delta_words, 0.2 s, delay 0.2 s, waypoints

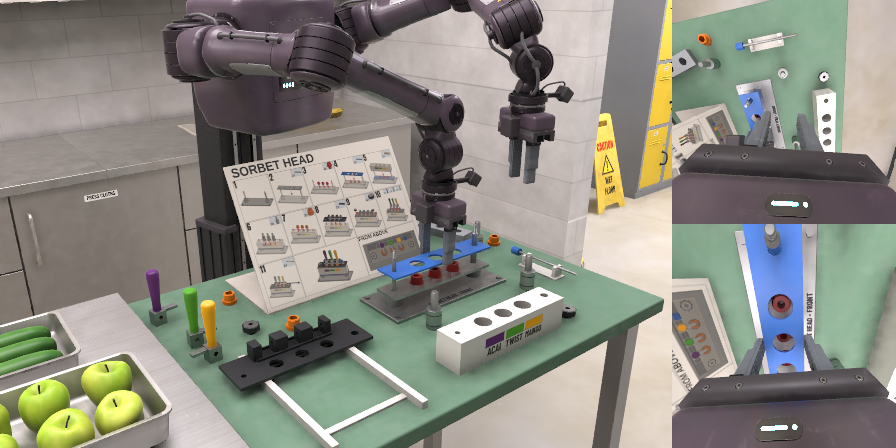R 190 518 1185, -1 100 0, 57 0 -82, 55. L 347 352 1174, 0 100 0, 34 0 -94, 36. Base. Camera 604, -1 36 93, 100 2 0

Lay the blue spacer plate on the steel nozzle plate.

R down 34 tipaway 0 close 13 L up 1 B500499500
